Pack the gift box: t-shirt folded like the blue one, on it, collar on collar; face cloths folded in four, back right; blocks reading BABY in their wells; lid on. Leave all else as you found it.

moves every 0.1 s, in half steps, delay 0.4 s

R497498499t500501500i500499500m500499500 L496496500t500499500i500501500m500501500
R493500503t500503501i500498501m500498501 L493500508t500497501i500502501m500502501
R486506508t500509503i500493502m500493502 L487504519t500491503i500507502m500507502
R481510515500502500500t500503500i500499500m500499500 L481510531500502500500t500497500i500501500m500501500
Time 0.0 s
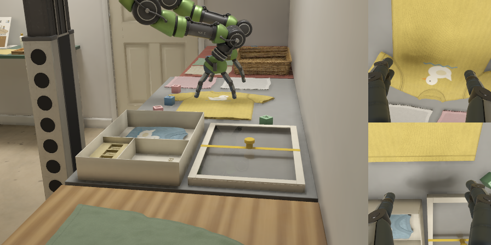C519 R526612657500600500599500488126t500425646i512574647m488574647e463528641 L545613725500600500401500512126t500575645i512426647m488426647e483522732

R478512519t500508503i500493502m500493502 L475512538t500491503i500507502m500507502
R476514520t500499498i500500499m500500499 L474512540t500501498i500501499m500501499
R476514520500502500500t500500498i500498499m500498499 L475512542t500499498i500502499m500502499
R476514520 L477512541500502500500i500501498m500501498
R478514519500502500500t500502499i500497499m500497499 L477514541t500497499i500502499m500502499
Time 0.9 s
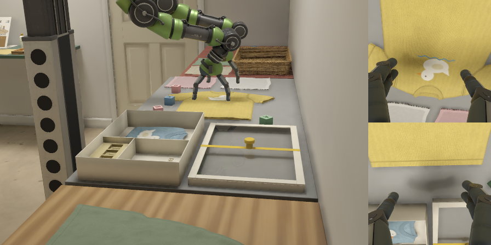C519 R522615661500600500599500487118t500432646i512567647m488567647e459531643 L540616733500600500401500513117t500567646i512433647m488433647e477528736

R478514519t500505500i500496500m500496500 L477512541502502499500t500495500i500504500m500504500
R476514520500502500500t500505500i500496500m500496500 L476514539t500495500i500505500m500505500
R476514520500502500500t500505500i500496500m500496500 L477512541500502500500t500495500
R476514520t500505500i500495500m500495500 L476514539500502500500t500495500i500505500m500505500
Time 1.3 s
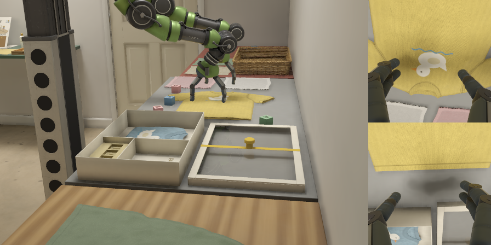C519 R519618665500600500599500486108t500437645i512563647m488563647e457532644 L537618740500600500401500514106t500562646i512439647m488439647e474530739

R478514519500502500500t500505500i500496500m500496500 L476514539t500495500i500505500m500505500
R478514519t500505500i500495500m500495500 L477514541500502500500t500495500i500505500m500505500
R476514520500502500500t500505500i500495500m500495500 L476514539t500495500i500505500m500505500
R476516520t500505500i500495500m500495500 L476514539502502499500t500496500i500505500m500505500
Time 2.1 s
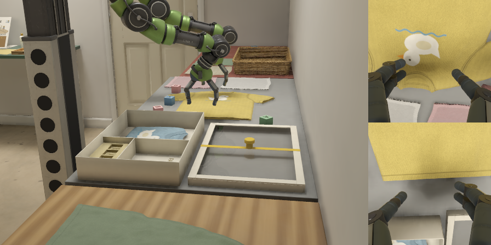C519 R513623671500600500599500484086t500449645i512552647m488552647e453535646 L531623753500600500401500516083t500550646i512449647m488449647e468535744

R475514518t500505500i500495500m500495500 L478514539500502500500t500495500i500505500m500505500
R476514520500502500500t500504500i500495500m500495500 L478514539t500496500i500505500m500505500
R476516520t500505500i500495500m500495500 L478514539500502500500t500495500i500505500m500505500
R478514519t500504500i500495500m500495500 L477512541t500496500i500505500m500505500
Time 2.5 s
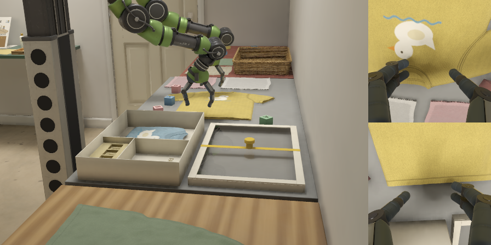C519 R510625674500600500598500482074t500455645i512546647m488546647e451536646 L528625759500600500402500518072t500545646i512455647m488455647e465536746

R478514519500502500500t500505500i500495500m500495500 L476512539500502500500t500495500i500505500m500505500
R478514519i500495500m500495500 L477514541t500499500i500501500m500501500
R481512515t500502500i500499500m500499500 L480510533t500492498i500506499m500506499
Rt500507499i500494499m500494499 Lt500498500i500503500m500503500
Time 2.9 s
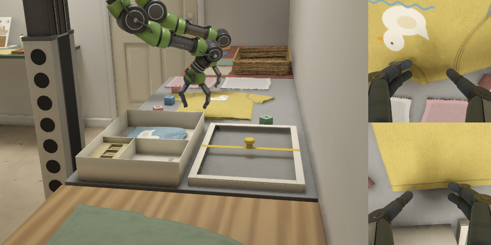C519 R507627677500600500598500482064t500460645i512541647m488541647e449537648 L525628765500600500402500519063t500540646i512460647m488460647e464537749

Rt500501500i500499500m500499500 L493502508t500494499i500505499m500505499
Rt500505499i500495499m500495499 Lt500502501i500500501m500500501
Rt500497500i500500501m500500501 Li500499500m500499500
hold
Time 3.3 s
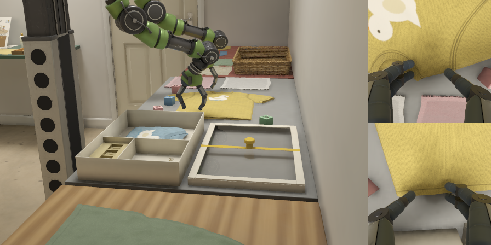C519 R503630681500600500598500481053t500465645i512536647m488536647e448537649 L522630772500600500402500519052t500535645i512465646m488465646e462538751

Ri500501500m500501500
hold
L497496499
R497496497 L497494497
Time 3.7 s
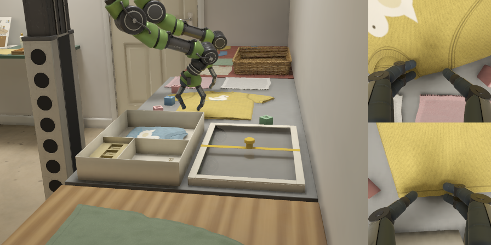C519 R503631681500600500598500481048t500468645i512533647m488533647e447537649 L521631773500600500402500519049t500533646i512467647m488467647e462538751

hold
hold
L497496497
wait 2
R497500499 L497500499
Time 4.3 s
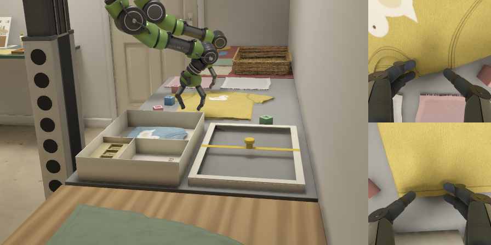C519 R502631681500600500598500481050t500466645i512533646m488533646e447537649 L521631773500600500402500519050t500534646i512467646m488467646e462538751

R497510499 L497510499
R497520499 L498520496
R499530498 L498528496
R499532498 L499530494
R499526498 L498526496
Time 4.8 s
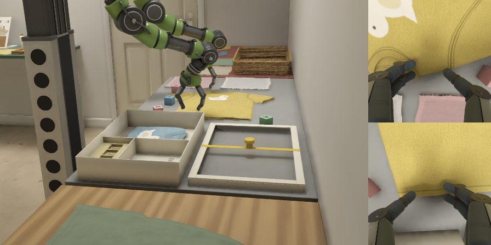C519 R502631681500600500598500481050t500466645i512533646m488533646e447538649 L521630773500600500402500519050t500534646i512467646m488467646e461538751

R497518497 L498518496
R497512497 L497512497
R497510497 L497508497
R497508497 L497508499
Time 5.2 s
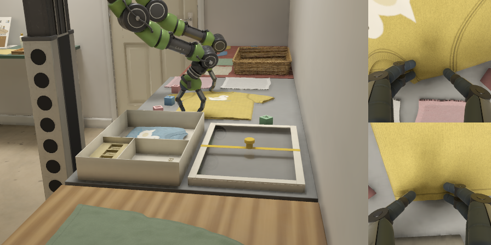C519 R502635681500600500598500481050t500466645i512533646m488533646e450535650 L521635772500600500402500519050t500534646i512467646m488467646e464536752

R499508498 L497508499
hold
R497504497t500500501
Ri500501501m500501501 Lm500500501
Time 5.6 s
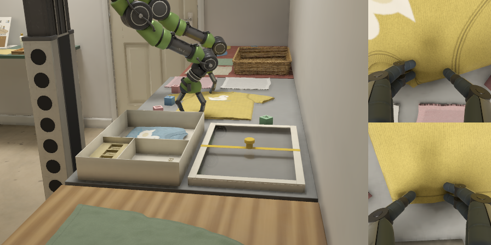C519 R502638681500600500598500481050t500466645i512533646m488533646e453533651 L521637772500600500402500520050t500534646i512467646m488467646e467534752

Li500500501
hold
hold
Rt500503499i500499500m500499500 Lt500497500i500502500m500502500
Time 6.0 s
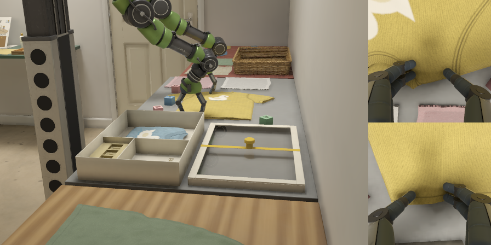C519 R503638681500600500598500481050t500465645i512532646m488532646e455532652 L521638772500600500402500520050t500534646i512467646m488467646e469533753

Rt500508499i500495500m500495500 Lt500492498i500505499m500505499
Rt500512498i500492499m500492499 Lt500488497i500509498m500509498
Rt500511498i500491499m500491499 Lm500508499
Rt500506499 L495500498t500496500i500504500m500505500
Rt500502500 Lm500502501
Rt500498501i500500501m500500501 Lt500502501i500499501m500499501
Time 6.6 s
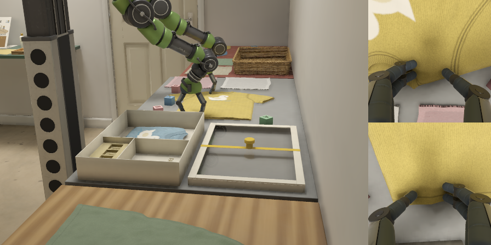C519 R503638681500600500598500481043t500470645i512530646m488530646e455532652 L521638772500600500402500520042t500529645i512470646m488470646e469533753

Rt500495501i500504501m500504501 Lt500505501i500497501m500497501
Rt500492502i500506502m500506502 Lt500507502i500496501m500495501
Li500496501
Rt500493501i500506501m500506501 Lt500505501i500496501m500495501
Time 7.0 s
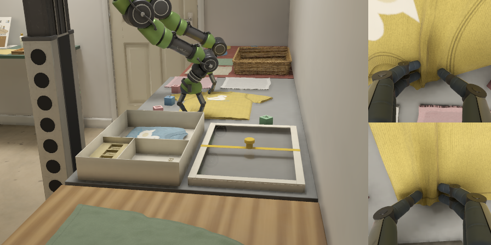C519 R503638681500600500598500481028t500478644i512523645m488523645e455532652 L521638772500600500402500519030t500523644i512475645m488476645e469533753

Rt500497501i500503501m500503501 Lt500501501i500499501m500499501
Ri500503501m500503501
Rt500502500i500499500m500499500 Lt500497499i500501500m500501500
Rt500506499i500496500m500496500 Lt500493498i500504499m500504499
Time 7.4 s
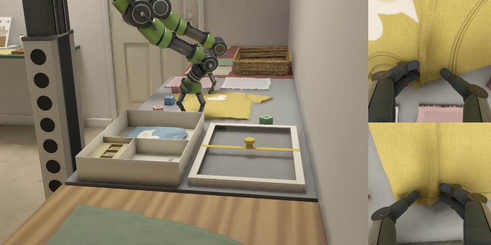C519 R503638681500600500598500481037t500472645i512526646m488526646e455532652 L521638772500600500402500519038t500528645i512473646m488473646e469533753

Rt500510498i500493499m500493499 Lt500490498i500507499m500507499
Rt500516495i500488497m500488497 Lt500487497i500510498m500510498
Rt500516495i500487497m500487497 Lt500486496i500512498m500511498
Li500510498m500510498
Rt500502500i500496500m500496500 Lt500497500i500505500m500505500
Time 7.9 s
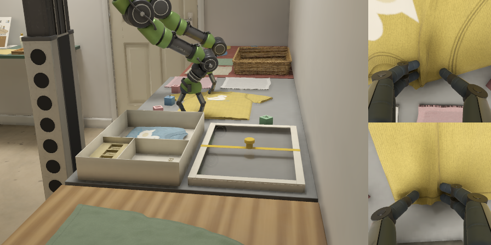C519 R503638681500600500598500481035t500474645i512526646m488525646e455532652 L521638772500600500402500519033t500525644i512474646m488474646e469533753

Rt500498502i500499501m500499501 Lm500501501
Rt500495503i500502502m500502502 Lt500504502i500498501m500498501
Rt500492503i500506502m500506502 Lt500507503i500495502m500495502
Rt500491504i500508503m500508503 Lt500510503i500493502m500493502
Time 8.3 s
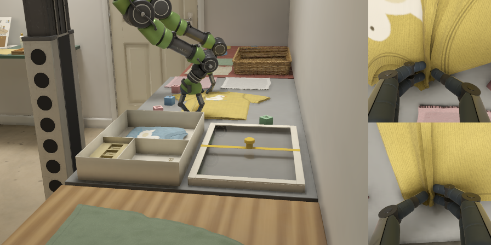C519 R503639681500600500598500481006t500490640i512513643m488513643e455532652 L521639772500600500402500519008t500511641i512486644m488486644e469533753

Rt500492503i500508503m500508503 Lt500509503i500493502m500493502
Rt500493502i500508502m500508502 Lt500507502i500493502m500493502
Rt500496502i500505502m500505502 Lt500502501i500498501m500497501
Rt500497502 Lt500496499i500502500m500502500
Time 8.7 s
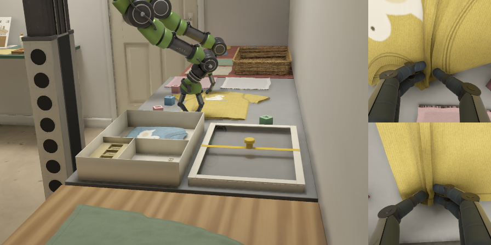C519 R503638681500600500598500481014t500484643i512515644m488515644e455532652 L521638772500600500402500519014t500516644i512484645m488484645e469533753

Rt500501500i500499500m500500501 Lt500491498i500505499m500505499
Rt500506498i500495499m500495499 Lt500490496i500507498m500507498
Rt500507498i500494499m500494499 Lt500494498i500505499m500505499
Rt500506498i500495499m500495499
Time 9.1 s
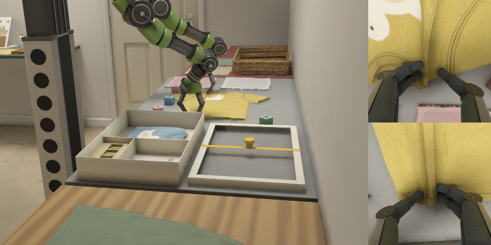C519 R503638681500600500598500481024t500479645i512520646m488520646e455532652 L521638772500600500402500519025t500522646i512481646m488480646e469533753

Rt500509497i500493498m500493498
Rt500509497i500493498m500493498 Lt500498500i500502500m500502500
Rt500508497i500493498m500493498 Lt500494498i500506499m500505499
Rt500504499i500495499 Lt500493498m500506499
